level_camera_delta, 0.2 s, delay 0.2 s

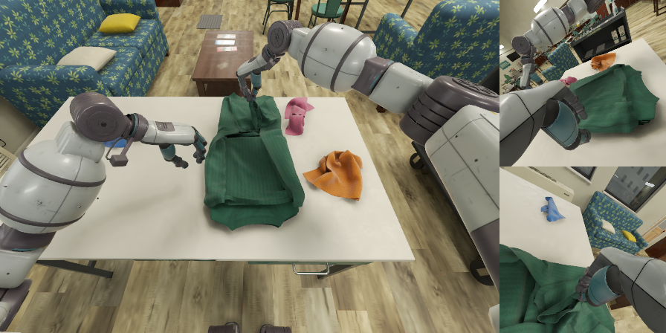R 3 487 680, 4 100 -3, -88 5 48, 0, tips 20 50 154, 30 61 154, 6 65 154. L -178 481 359, 7 100 4, -87 9 -49, 23, tips 21 -36 153, 30 -79 154, 6 -79 154. Base. Head 0 55. Camera 1422, 0 82 57, 100 0 0

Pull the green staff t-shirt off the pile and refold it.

R453542500498500496501t503519493i499491496m501494497 L500500500500500500500t500500500i500500500m500500500 B500500500 E500499
